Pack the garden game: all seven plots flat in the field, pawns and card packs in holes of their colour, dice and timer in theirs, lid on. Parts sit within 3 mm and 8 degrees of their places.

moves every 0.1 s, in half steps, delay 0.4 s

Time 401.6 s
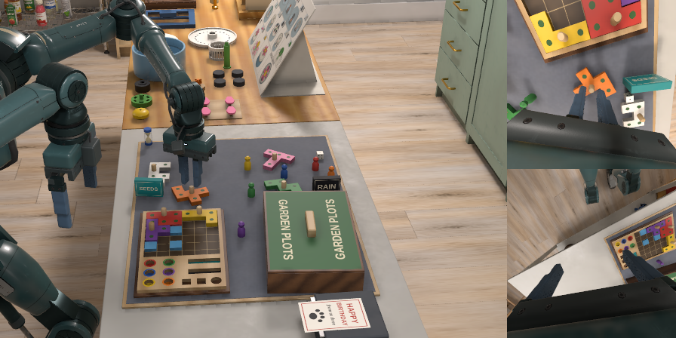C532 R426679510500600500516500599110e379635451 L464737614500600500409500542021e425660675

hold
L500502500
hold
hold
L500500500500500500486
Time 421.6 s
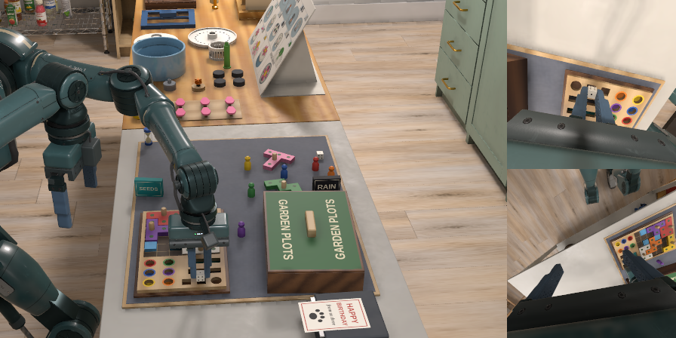C532 R426679510500600500516500599110e379636451 L473737533500600500400500493015e438669599

L500514500
L500510500
L500502500
hold
hold
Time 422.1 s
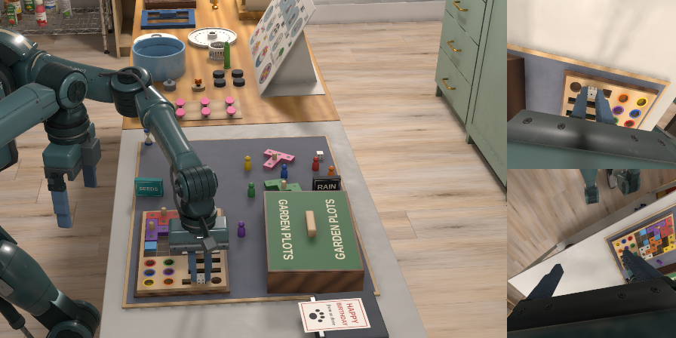C532 R426679510500600500516500599110e379636451 L473740534500600500400500493015e438671599

L500502500500500500510
L500502500500500500508
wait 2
L500490500
L499472502500498500500
L496450513500490500500
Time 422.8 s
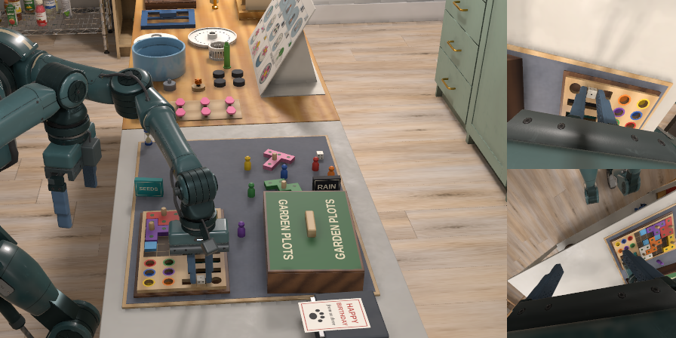C532 R426679510500600500516500599110e379636451 L473740534501600500400501493023e438671599

L486432533500478500500
L476436560500468500500e518438579
L467454582499460502500e517444597
L461476595499454502500e511460608
L459490602499448502500
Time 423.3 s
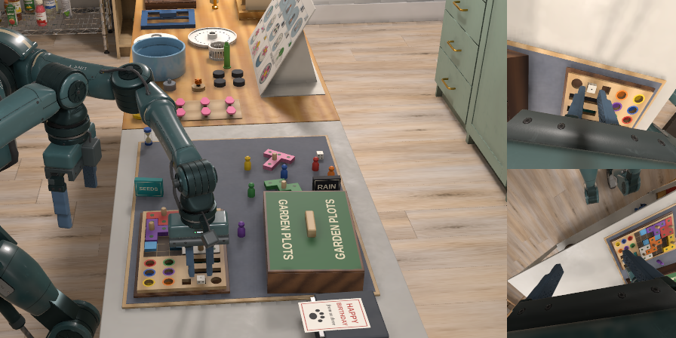C532 R426679510500600500516500599110e379636451 L472733536500600500401500488023e440665605

L456498604502444501500
L457502602502444501500
L459502602501442502500
L459502602499442502500
L457500602499444502500
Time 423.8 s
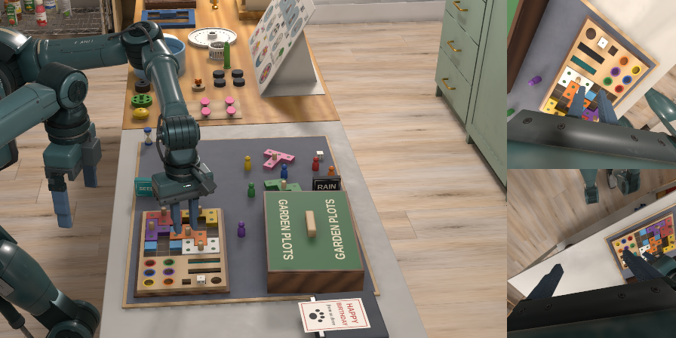C532 R426679510500600500516500599110e379635451 L463724559500600499414500449023e441654633

L456502604501444502500
L459502601502448501500
L459504602502450501500e442502595
L460508599502458501500e435504591
L462518593500464500500
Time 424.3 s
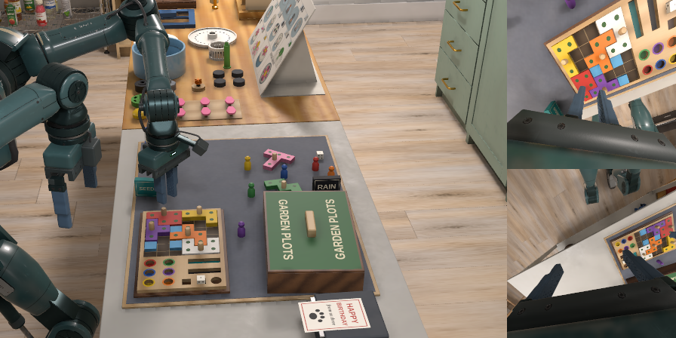C532 R426679510500600500516500599110e379635451 L451724587500600499452499412023e433651661

L470528572499474502500
L485534537501488502500
L497530511502496501500
L500516500
L500504500
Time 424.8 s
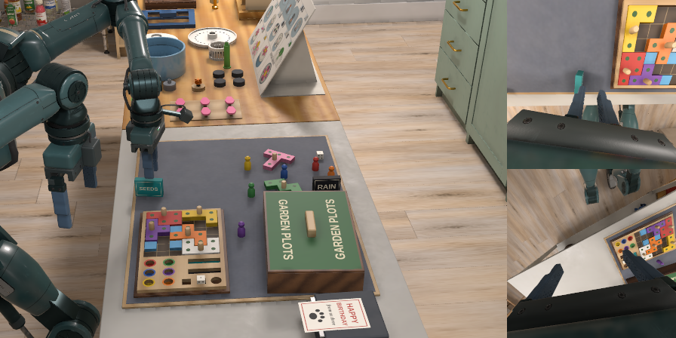C532 R426679510500600500516500599110e379636451 L440727613500600499490499400023e416655684

hold
hold
L500508500
L500518500502500501500
L500524500
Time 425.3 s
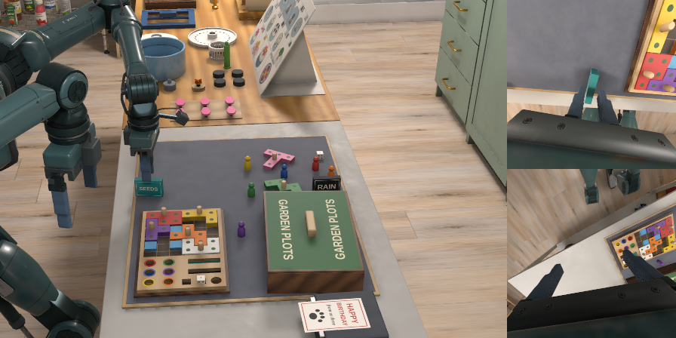C532 R426679510500600500516500599110e379636451 L439732615500600499494499400023e415656684

L500526500
L500524500
L502518501
hold
L500502500
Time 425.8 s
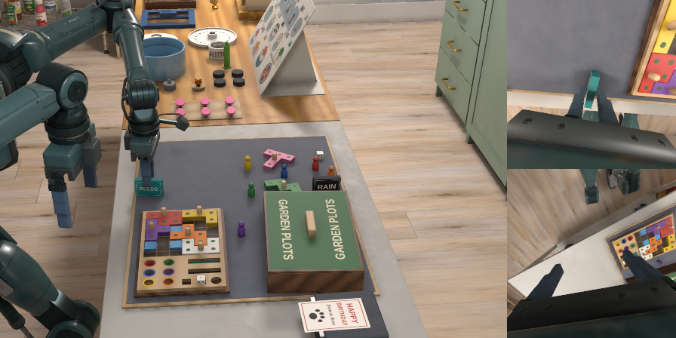C532 R426679510500600500516500599110e379636451 L439736615499600500494500400023e417658683

hold
hold
L500500500500500500487
hold
hold
hold
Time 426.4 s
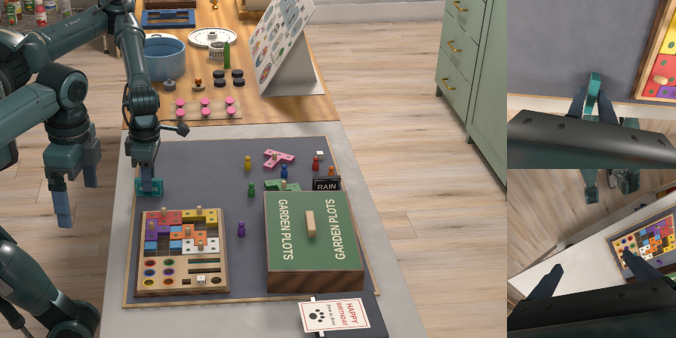C532 R426679510500600500516500599110e379636451 L439739615500600500494500400023e417659683

L500490500
L500474500500500500496
L507456485500500500505
L520444460500498500500e524466470
L534450435500496500500e544460444
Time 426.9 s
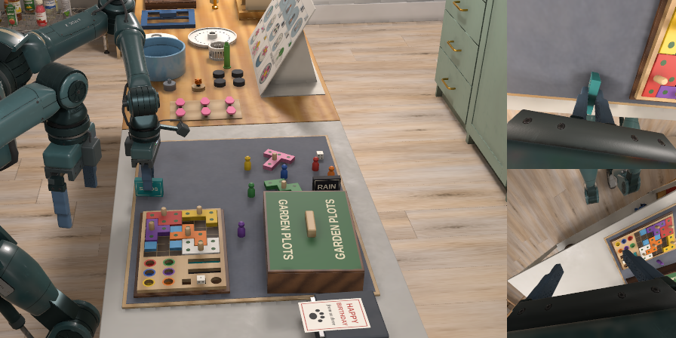C532 R426679510500600500516500599110e379636451 L439738615500600500494500400014e417659683

L544468417500496500500
L547484408500494500500
L547494406498494499500
L550498404498494499500
L549500406498494499500
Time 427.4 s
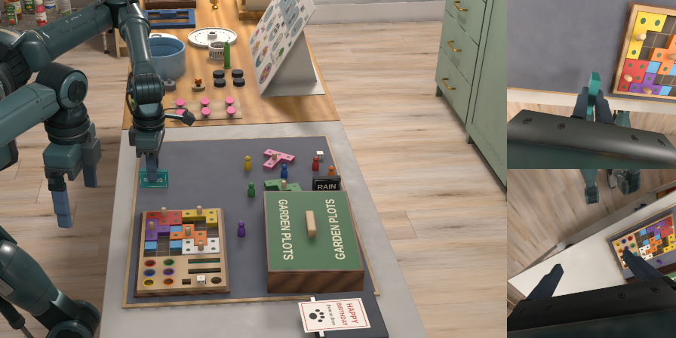C532 R426679510500600500516500599110e379636451 L446726603500600500496500400013e425652672

L549500406498494499500
L549500406498494499500
L549502408501494498500
L549502408501494498500
L548508410
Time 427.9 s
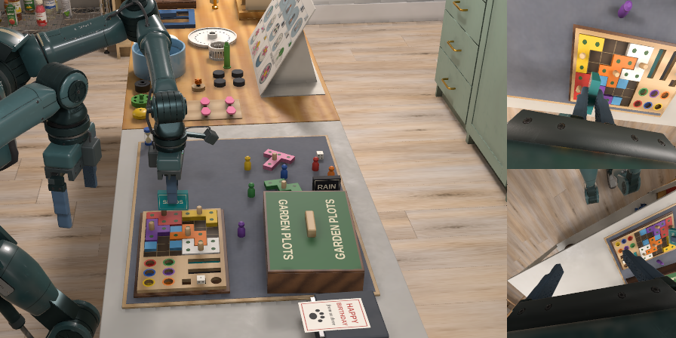C532 R426679510500600499516500599110e379636451 L459725577499600499502499400013e438652647

L544518415498496499500
L533530439
L516536474
L507530498
hold
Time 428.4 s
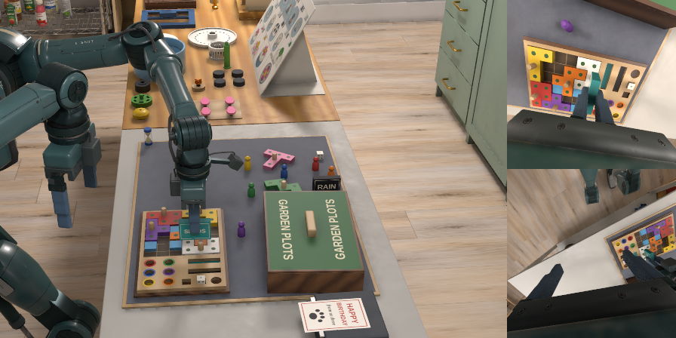C532 R426679510500600499516500599110e379636451 L471726555499600499506500400013e442656625

hold
L500500500
hold
L500502500
L501506502501500498500
